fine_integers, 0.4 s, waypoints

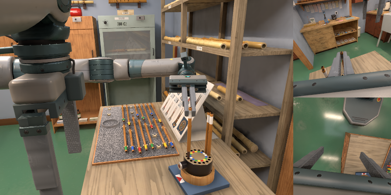R 469 -231 277, 0 0 -100, 0 100 0, 128. L 772 18 254, -24 -90 -37, -97 26 0, 9. Base. Camera 567 -526 489, 13 94 -31, 99 -14 -3
46883,-23135,27733,-8,-31386,-15,12800,77206,1827,25415,12448,-16281,8454,876,0,0,0

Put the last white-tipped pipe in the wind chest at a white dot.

46859,-23041,27756,-7,-31397,-5,12800,77206,1827,23415,12574,-16324,8413,0,0,-36,-1
